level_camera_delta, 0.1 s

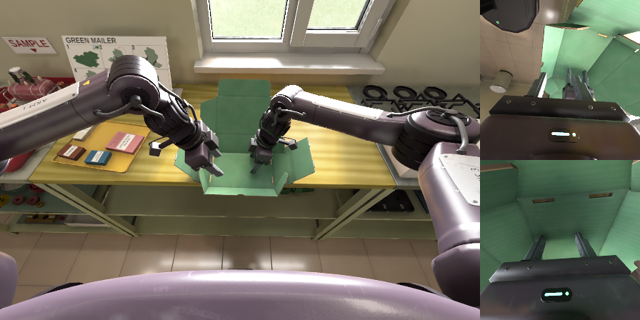R 49 591 410, -26 96 1, -3 0 -100, 60. L -63 447 308, 38 92 9, -14 -4 99, 54. Base. Head 0 54. Camera 1468, 0 81 58, 100 0 0

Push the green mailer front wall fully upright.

R500518497500499500500 L518524487496509515517 B500500500
